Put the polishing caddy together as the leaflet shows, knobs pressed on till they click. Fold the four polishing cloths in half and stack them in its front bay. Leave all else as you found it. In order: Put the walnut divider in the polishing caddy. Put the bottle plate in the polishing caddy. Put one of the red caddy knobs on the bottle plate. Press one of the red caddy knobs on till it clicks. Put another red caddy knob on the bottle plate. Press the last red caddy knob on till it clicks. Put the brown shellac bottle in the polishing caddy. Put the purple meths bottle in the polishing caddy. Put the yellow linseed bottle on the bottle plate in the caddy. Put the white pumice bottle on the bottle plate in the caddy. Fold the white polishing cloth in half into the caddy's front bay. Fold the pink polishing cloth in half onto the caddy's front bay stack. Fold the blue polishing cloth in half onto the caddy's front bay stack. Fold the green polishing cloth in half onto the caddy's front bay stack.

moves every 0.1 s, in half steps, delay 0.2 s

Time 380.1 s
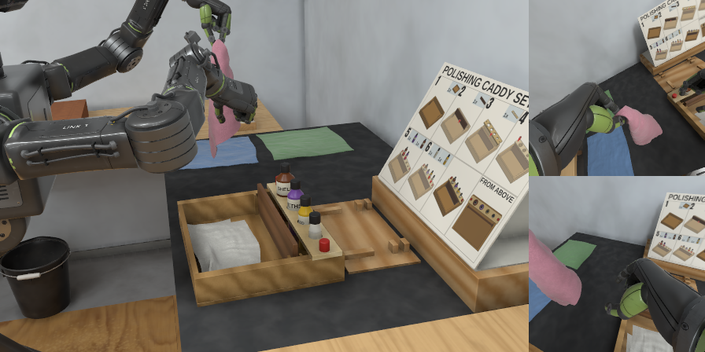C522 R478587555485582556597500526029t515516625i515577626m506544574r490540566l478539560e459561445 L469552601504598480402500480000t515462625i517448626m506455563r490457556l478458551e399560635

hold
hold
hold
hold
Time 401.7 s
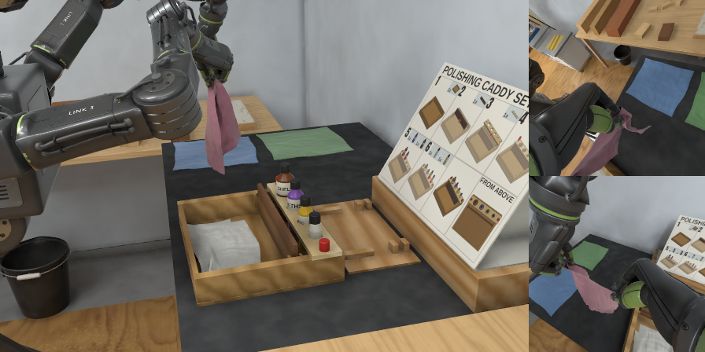C522 R466568567483586548594500534000t512540624i520548625m506545563r490543556l478542551e459553462 L463571604525597505589479460000t513462625i517448626m506455563r490457556l478458551e401515606

hold
hold
hold
hold
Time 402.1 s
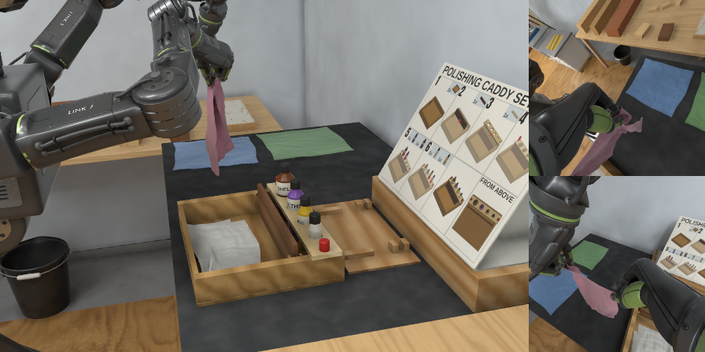C522 R466567567483586547594500534000t512540624i520548625m506545563r490543556l478542551e459553463 L463571605525597505589479460000t513462625i517448626m506455563r490457556l478458551e401515607

hold
hold
hold
hold
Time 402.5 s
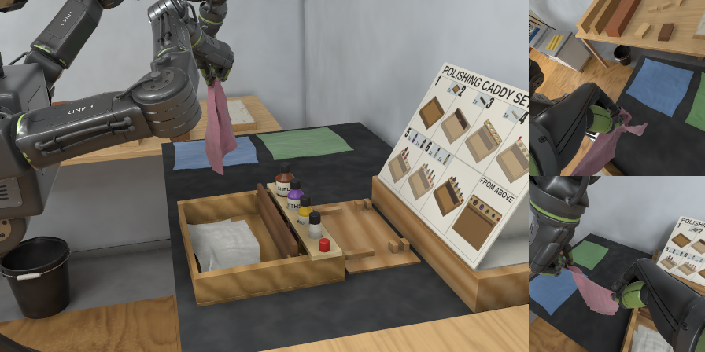C522 R466567567483586547594500534000t512540624i520548625m506545563r490543556l478542551e459553463 L463571605525597505589479460000t513462625i517448626m506455563r490457556l478458551e401515607

hold
hold
hold
hold
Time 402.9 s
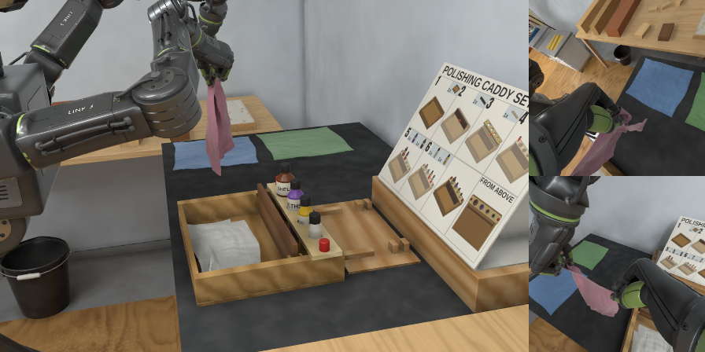C522 R466567567483586547594500534000t512540624i520548625m506545563r490543556l478542551e459553463 L463571605525597505589479460000t513462625i517448626m506455563r490457556l478458551e401515607

hold
hold
hold
hold
